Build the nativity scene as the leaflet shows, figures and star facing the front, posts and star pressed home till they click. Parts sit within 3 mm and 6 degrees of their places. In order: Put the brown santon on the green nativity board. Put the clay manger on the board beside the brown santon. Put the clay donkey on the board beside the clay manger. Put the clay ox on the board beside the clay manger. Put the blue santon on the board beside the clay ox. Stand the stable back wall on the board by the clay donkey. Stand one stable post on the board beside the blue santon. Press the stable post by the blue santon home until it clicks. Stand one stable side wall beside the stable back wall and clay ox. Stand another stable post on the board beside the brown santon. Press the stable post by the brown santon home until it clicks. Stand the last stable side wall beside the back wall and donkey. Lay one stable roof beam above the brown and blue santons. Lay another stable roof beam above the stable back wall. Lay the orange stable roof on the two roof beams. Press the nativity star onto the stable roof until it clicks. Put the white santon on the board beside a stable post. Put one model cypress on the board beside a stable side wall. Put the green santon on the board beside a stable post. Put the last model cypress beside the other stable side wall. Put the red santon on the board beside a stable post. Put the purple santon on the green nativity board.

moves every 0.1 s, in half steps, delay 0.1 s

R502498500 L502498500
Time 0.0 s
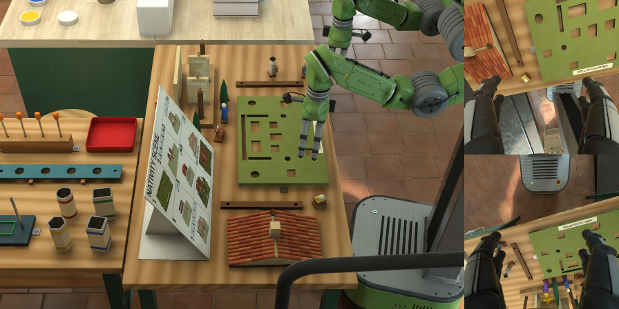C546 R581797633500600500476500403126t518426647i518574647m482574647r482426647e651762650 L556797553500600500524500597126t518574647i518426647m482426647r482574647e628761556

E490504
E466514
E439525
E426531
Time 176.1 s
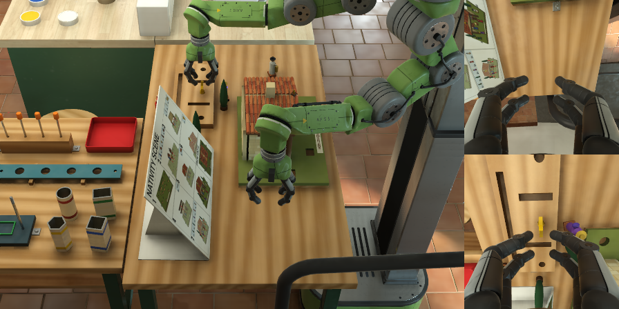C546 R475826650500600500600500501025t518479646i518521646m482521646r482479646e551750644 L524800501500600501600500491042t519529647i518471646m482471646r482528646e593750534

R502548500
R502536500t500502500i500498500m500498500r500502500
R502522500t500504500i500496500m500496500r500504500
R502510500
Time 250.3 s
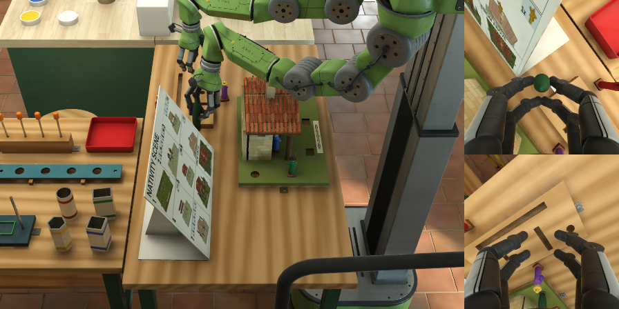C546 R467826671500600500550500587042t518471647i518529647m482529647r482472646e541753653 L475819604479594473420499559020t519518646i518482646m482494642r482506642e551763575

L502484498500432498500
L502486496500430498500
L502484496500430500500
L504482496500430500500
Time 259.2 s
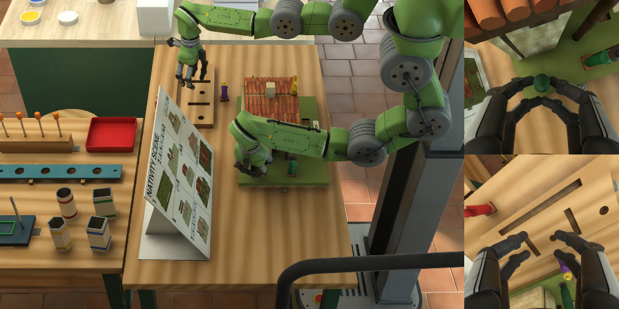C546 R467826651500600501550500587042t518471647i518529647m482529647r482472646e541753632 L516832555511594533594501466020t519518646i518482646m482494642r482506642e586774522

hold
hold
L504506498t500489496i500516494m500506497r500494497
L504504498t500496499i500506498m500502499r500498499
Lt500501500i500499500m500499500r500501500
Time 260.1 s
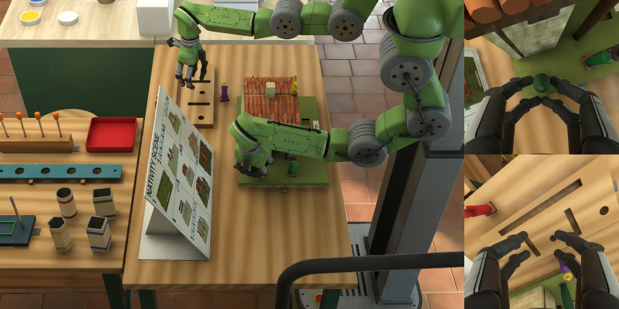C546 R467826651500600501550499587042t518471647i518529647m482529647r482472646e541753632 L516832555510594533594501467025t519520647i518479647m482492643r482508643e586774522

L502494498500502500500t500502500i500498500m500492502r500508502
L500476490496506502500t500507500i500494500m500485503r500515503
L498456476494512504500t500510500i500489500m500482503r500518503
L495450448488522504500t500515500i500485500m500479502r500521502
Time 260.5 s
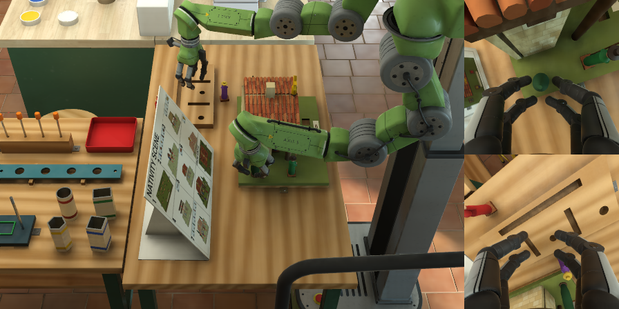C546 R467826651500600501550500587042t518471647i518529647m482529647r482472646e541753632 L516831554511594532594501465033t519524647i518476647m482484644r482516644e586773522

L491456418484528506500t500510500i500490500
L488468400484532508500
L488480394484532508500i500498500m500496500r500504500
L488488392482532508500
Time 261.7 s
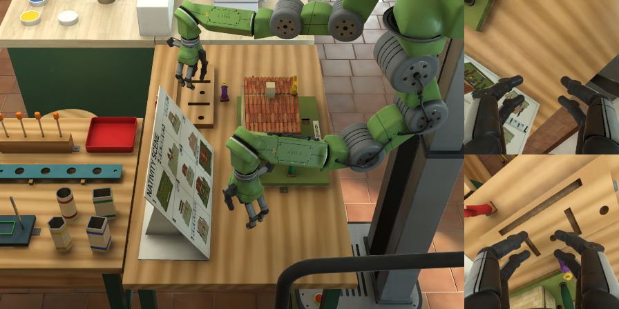C546 R467826650500600501550500587042t518471647i518529647m482529647r482472646e542753632 L509818501502600501560500420060t519538647i518462647m482462646r482537646e581773517

hold
hold
hold
hold
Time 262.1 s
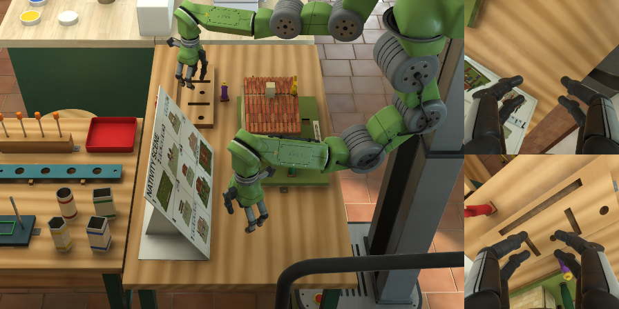C546 R467826650500600501550499587042t518471647i518529647m482529647r482472646e541753632 L509818498500600500558500419060t519538647i518462647m482462646r482537646e582773517

B501500500
B508497500
B519491500
B531485500
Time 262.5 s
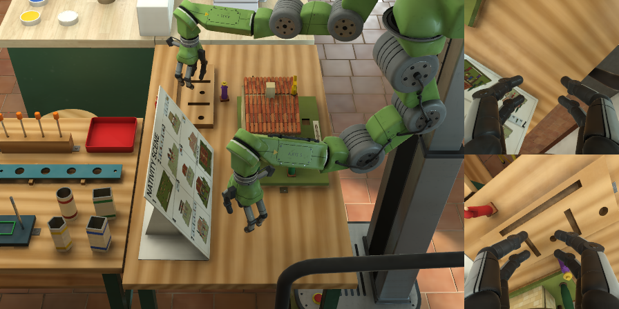C546 R466825651500600501550500587042t518471647i518529647m482529647r482472646e540753633 L508817498500600500558500419060t519538647i518462647m482462646r482537646e580773517

B538482501
B538482500
B532484500
B521490500
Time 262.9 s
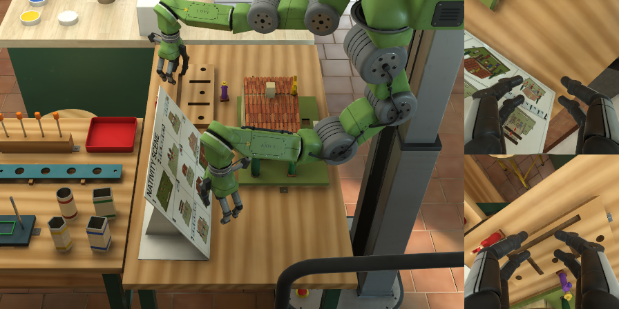C546 R448827659501600500550499587042t518471647i518529647m482529647r482472646e526753639 L490818506501600499558499419060t519538647i518462647m482462646r482537646e566773524

hold
hold
hold
L502498498500502500500
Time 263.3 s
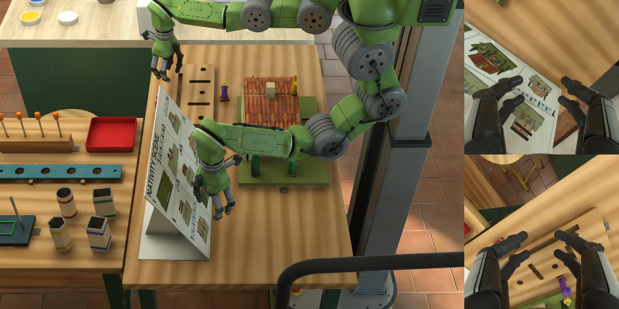C546 R446825660500600501550500587042t518471647i518529647m482529647r482472646e522754642 L489817507500600500558500419060t519538647i518462647m482462646r482537646e562774527

hold
hold
hold
hold
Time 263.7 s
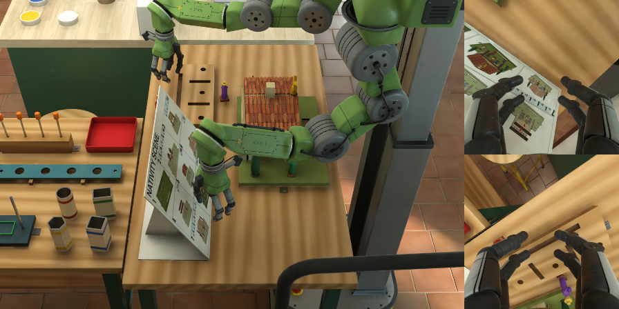C546 R445827660500600500550499587042t518471647i518529647m482529647r482472646e520753642 L488818508501600499558499418060t519538647i518462647m482462646r482537646e561773526

hold
hold
R500478488500498500500
R490462476500494500500
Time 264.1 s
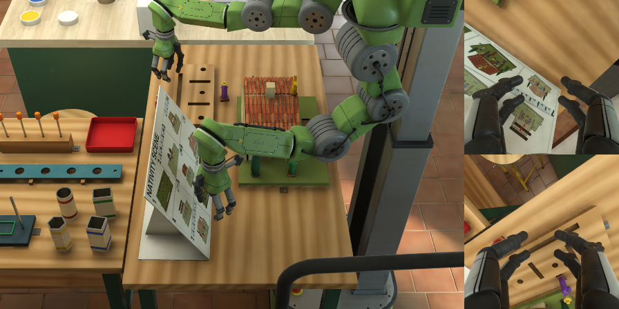C546 R446825660500600501550500587042t518471647i518529647m482529647r482472646e521753642 L489817507500600499558500418060t519538647i518462647m482462646r482537646e561773526

R479466450500492500500
R473480423500490500500
R474494415500488500500
R476502420500488500500
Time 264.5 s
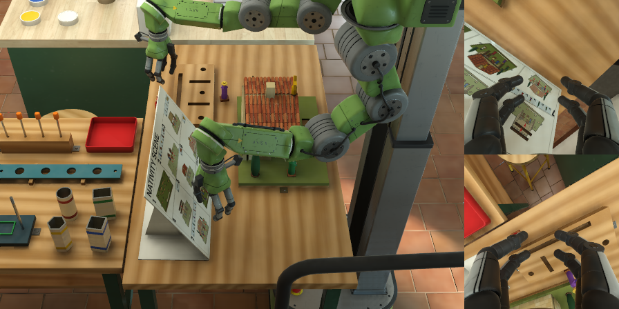C546 R441820648500600501544499590042t518471647i518529647m482529647r482472646e518750638 L488818508500600499558499418060t519538647i518462647m482462646r482537646e561773526

R479508432498490500500
R483508444498492502500
R489506460
R493502472500496500500
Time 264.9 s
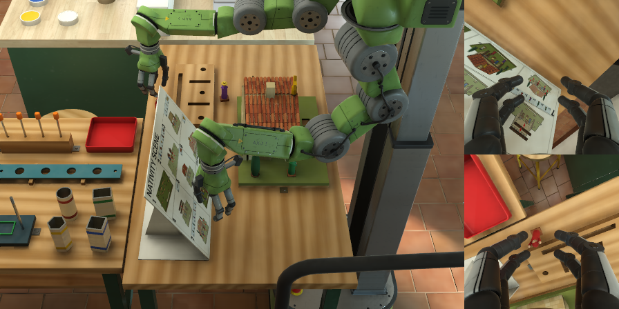C546 R436822634500600500537500593042t518471647i518529647m482529647r482472646e514749632 L488818507500600499558499418060t519538647i518462647m482462646r482537646e561773526

R496500486500498500500
hold
hold
hold
hold
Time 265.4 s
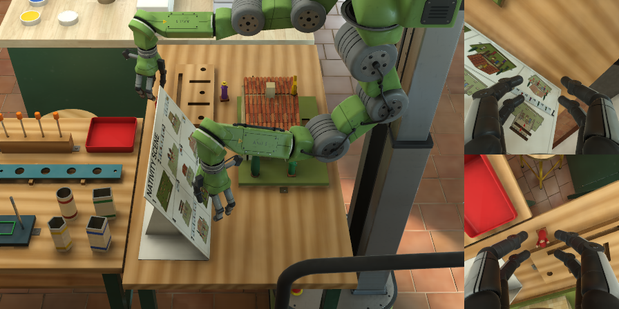C546 R435822631500600500537500593042t518471647i518529647m482529647r482472646e512749630 L488818507500600499558499418060t519538647i518462647m482462646r482537646e561773526

R502498500
hold
R502498502
hold
R502500502
hold
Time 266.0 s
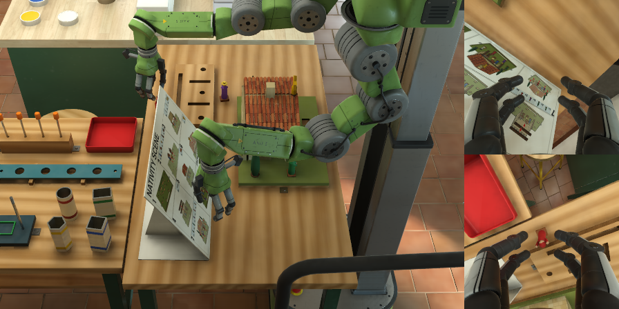C546 R435822632500600500537500593042t518471647i518529647m482529647r482472646e512749630 L488818507500600499558499418060t519538647i518462647m482462646r482537646e561773526

hold
R502518502
R500538504498498500500
R500552502
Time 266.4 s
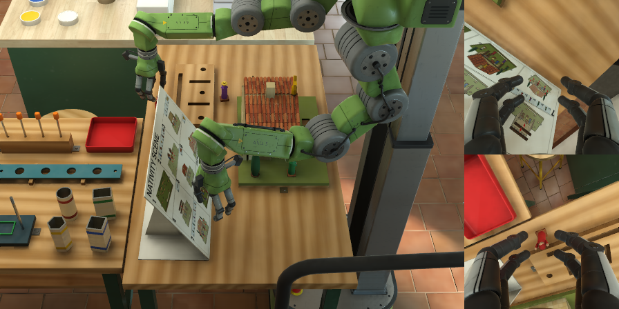C546 R435825632500600500536500593042t518471647i518529647m482529647r482472646e512749630 L488818507500600499558499418060t519538647i518462647m482462646r482537646e561773526

R500554500
R502548500
R502536500t500503500i500497500m500497500r500502500
R504522500t500508500i500491500m500492500r500508500
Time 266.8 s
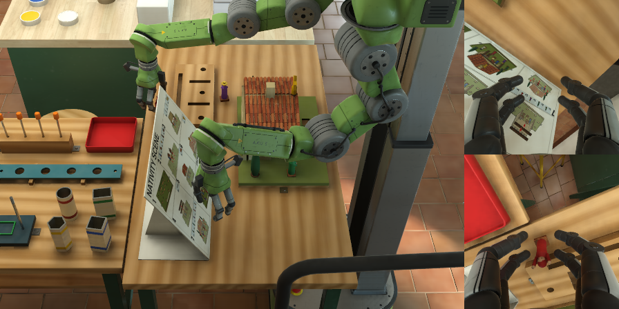C546 R435836632501600500536500593042t518471647i518529647m482529647r482472646e509752630 L488818508500600499558499418060t519538647i518462647m482462646r482537646e561773526

R504512500t500512500i500488500m500488500r500511500
Rt500512500i500487500m500488500r500511500
R502500500t500503500i500498499m500498499r500502500
Rt500504498i500492497m500493497r500507498
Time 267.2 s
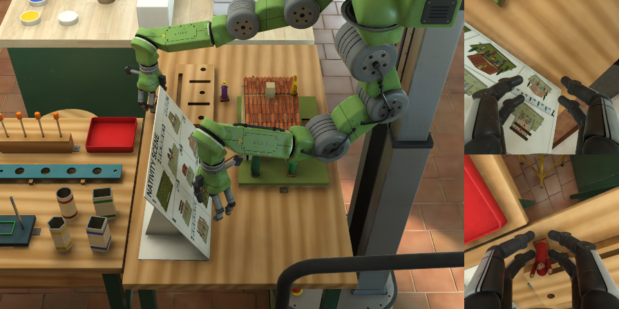C546 R435839632500600500536500593017t518484647i518517647m482517647r482482646e509753631 L488818507500600499558499418060t519538647i518462647m482462646r482537646e561773526

Rt500507497i500489496m500489496r500511496
Rr500511497
hold
hold
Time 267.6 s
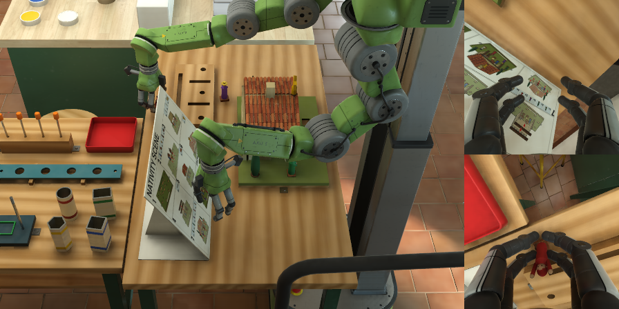C546 R435839632500600500536500593001t518490644i518507643m482515645r482484646e509753630 L488818507500600499558499418060t519538647i518462647m482462646r482537646e561773526

Ri500499500
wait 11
R504480500
R504460500
R502446500
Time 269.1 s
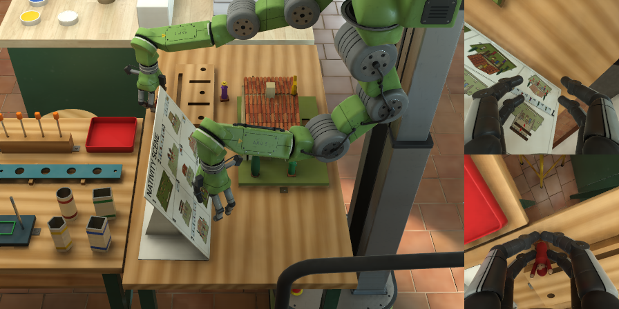C546 R435837632500600500536500593000t518491644i518506643m482515646r482484646e509752630 L488818507500600499558499418060t519538647i518462647m482462646r482537646e561773526

R502442500
R502448500
R504460500
R504478500
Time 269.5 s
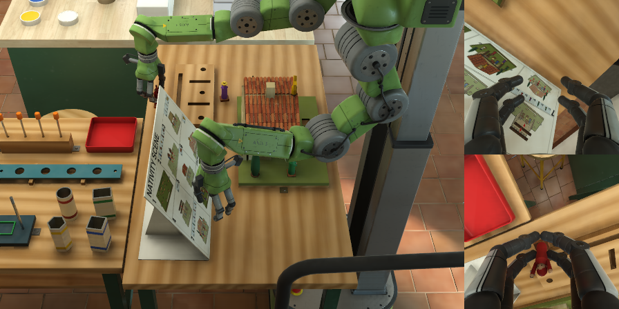C546 R435826632499600500536501593000t518491644i518506643m482515646r482484646e511750630 L488818507500600499558499418060t519538647i518462647m482462646r482537646e561773526

hold
hold
R502498500
hold
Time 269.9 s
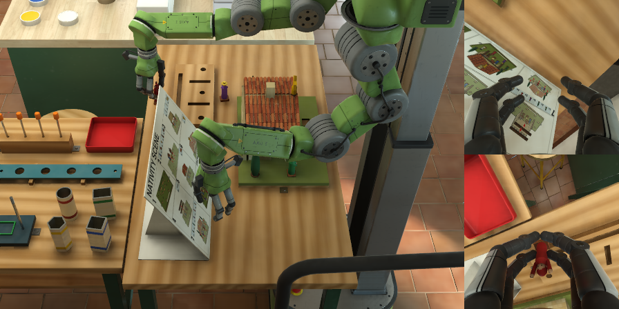C546 R435824632500600500536500593000t518491644i518506643m482515646r482484646e512749630 L488818507500600499558499418060t519538647i518462647m482462646r482537646e561773526

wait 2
B499500500
B498500500
B496500500
B495500500
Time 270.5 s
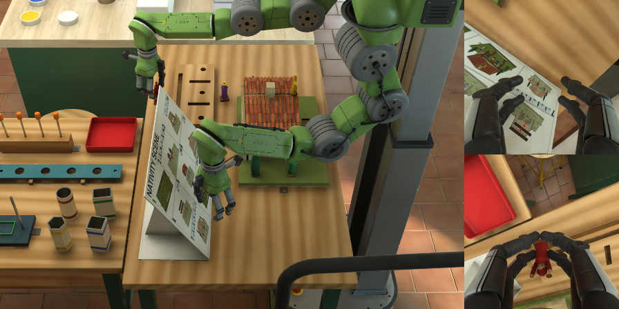C546 R435824632500600500536500593000t518491644i518506643m482515646r482484646e512749630 L488818507500600499558499418060t519538647i518462647m482462646r482537646e561773526

B494500500
B493500500
B492500500
B491500500
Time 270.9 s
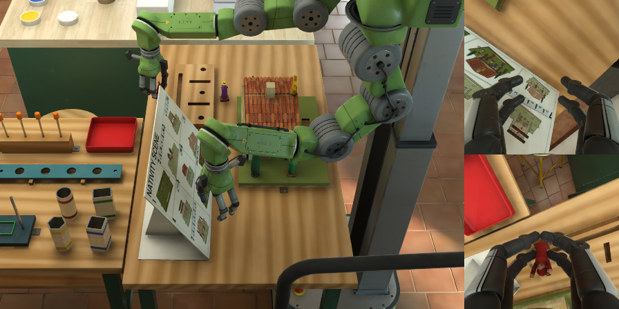C546 R438824632500600500536500593000t518491644i518506643m482515646r482484646e514749630 L491818508500600499558499418060t519538647i518462647m482462646r482537646e564773526

B490500500
B490499500
B490499500
B489500500
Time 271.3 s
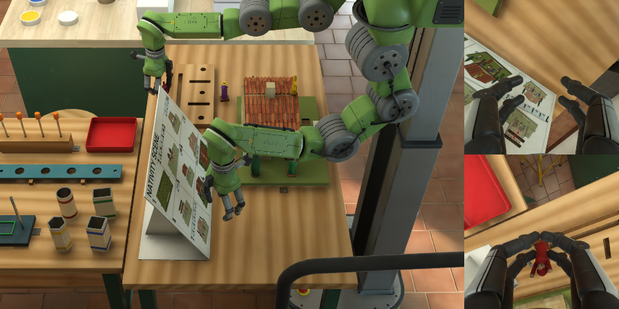C546 R442824632500600500536500593000t518491644i518506643m482515646r482484646e518749631 L495818508500600500558499418060t519538647i518462647m482462646r482537646e568773527

B489500500
B489500500
B489500500
B490500500
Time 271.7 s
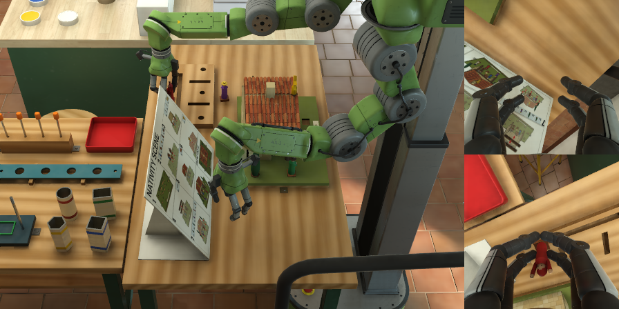C546 R446824632500600500536500593000t518491644i518506643m482515646r482484646e523749631 L500818508500600499558499418060t519538647i518462647m482462646r482537646e572773527

B490500500
B491500500
B491500500
B493500500
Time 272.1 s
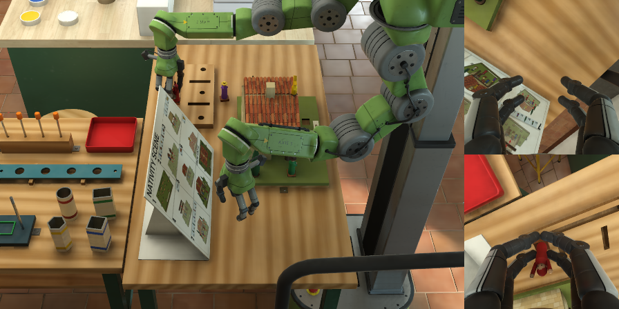C546 R451824632500600500536500593000t518491644i518506643m482515646r482484646e527749631 L504818508500600499558499418060t519538647i518462647m482462646r482537646e577773527

B493500500
B494500500
B495500500
hold
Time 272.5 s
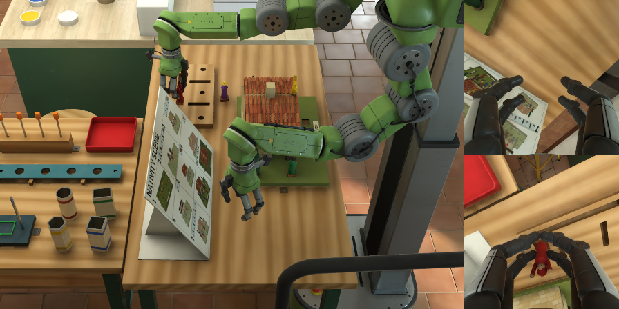C546 R453824632500600500536500593000t518491644i518506643m482515646r482484646e530749631 L507818508500600499558499418060t519538647i518462647m482462646r482537646e580773527

B498500500
hold
hold
B499500500
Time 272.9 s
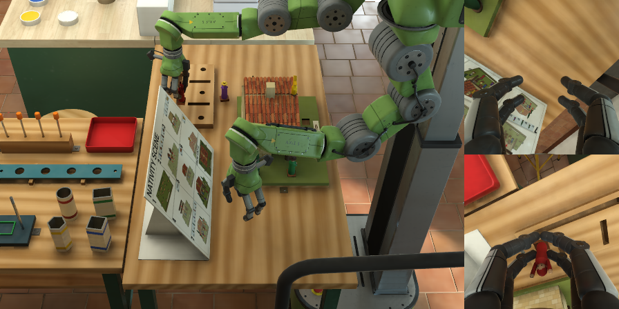C546 R454824632500600500536500593000t518491644i518506643m482515646r482484646e531749631 L508818508500600499558499418060t519538647i518462647m482462646r482537646e580773527

B497500500
B495500500
B494500500
B494500500
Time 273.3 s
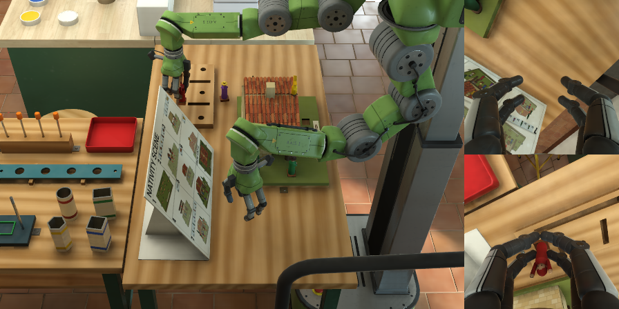C546 R455824632500600500536500593000t518491644i518506643m482515646r482484646e532749631 L509818508500600499558499418060t519538647i518462647m482462646r482537646e582773527

B493499500
B492499500
B491500500
B490500500
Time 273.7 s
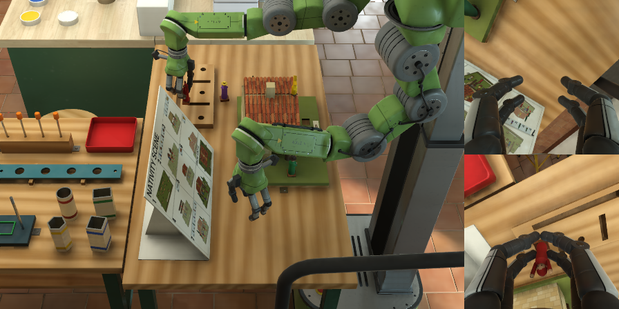C546 R458824632500600500536500593000t518491644i518506643m482515646r482484646e535749631 L512818508500600500558499418060t519538647i518462647m482462646r482537646e585773527

B489500500
B489500500
B489500500
B489500500
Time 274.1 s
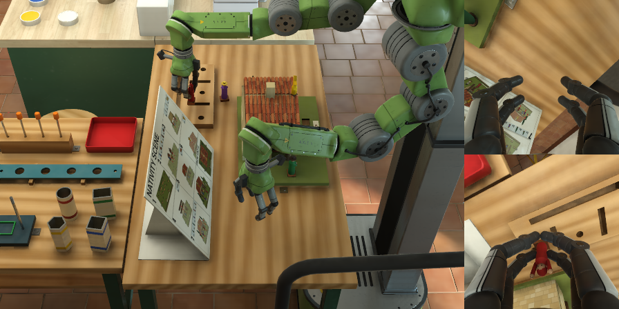C546 R463824633500600500536500593000t518491644i518506643m482515646r482484646e540749631 L516818508500600499558499418060t519538647i518462647m482462646r482537646e589773527

B490500500
B490500500
B490500500
B490500500
